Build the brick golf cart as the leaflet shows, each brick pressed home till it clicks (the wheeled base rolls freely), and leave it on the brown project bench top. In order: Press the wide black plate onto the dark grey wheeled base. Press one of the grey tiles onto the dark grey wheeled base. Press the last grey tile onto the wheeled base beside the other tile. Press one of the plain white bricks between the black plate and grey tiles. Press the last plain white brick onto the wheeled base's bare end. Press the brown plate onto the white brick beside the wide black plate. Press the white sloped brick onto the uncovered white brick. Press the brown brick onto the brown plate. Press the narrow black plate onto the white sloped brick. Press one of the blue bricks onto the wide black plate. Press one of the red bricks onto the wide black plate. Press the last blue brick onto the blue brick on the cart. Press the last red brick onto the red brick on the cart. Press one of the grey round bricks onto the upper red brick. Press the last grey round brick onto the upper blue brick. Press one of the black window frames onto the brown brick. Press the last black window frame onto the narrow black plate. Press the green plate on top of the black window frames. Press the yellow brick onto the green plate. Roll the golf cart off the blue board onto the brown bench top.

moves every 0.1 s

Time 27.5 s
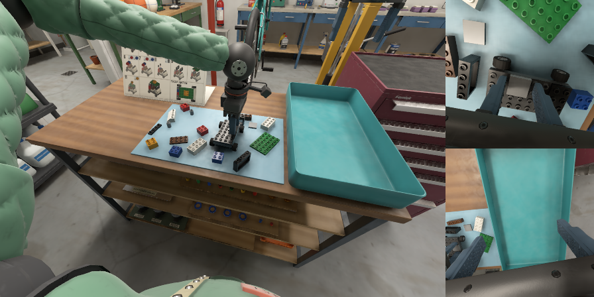C546 R594535391500600500599500489110e669511294 L510596365500600500469500405041e388507357

L499498499
L498495499
L497492500
L497493500
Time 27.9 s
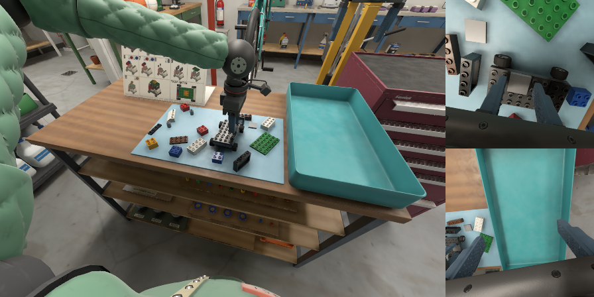C547 R594536391500600500599500488110e669511294 L509595366500600500469500405041e387507357

hold
hold
L500499499500500500472
hold
hold
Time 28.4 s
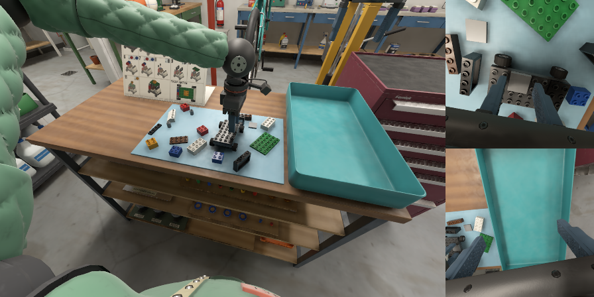C546 R594536391500600500599500489110e669511294 L509594366500600500469500405038e387506357

hold
hold
hold
hold
L499502499e504502503
